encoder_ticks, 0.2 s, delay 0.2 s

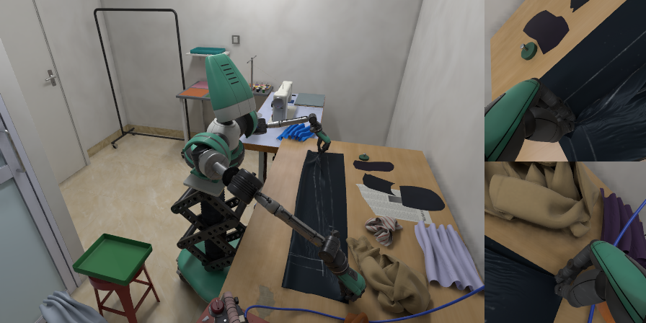R joints -66 140 31 48 144 -33 -15, 673 -446 823, -10 0 -99, 99 1 -10, 0, tips 15 36 125, 23 48 125, 6 50 126, -10 43 56, -22 42 51. L joints 10 58 17 88 62 -75 -10, 477 542 828, -14 0 -99, -99 -1 14, 0, tips 14 -39 125, 22 -49 125, 4 -48 126, -13 -47 122, -28 -49 109. Torso joints 207. Base. Camera 557 -1170 1731, -29 81 -51, 94 33 -1
1292,3642,2399,2597,3689,1670,1878,0,15,36,125,23,48,125,6,50,126,-10,43,56,-22,42,51,2163,2711,2237,3051,2751,1195,1934,0,14,-39,125,22,-49,125,4,-48,126,-13,-47,122,-28,-49,109,207,0,0,2048

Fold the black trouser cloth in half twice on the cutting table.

1291,3643,2400,2596,3689,1669,1878,32,15,22,124,24,71,125,7,72,125,-10,40,65,-21,39,58,2162,2711,2237,3051,2751,1195,1934,31,15,-21,124,21,-71,125,5,-70,125,-13,-69,122,-28,-72,109,207,0,0,2048
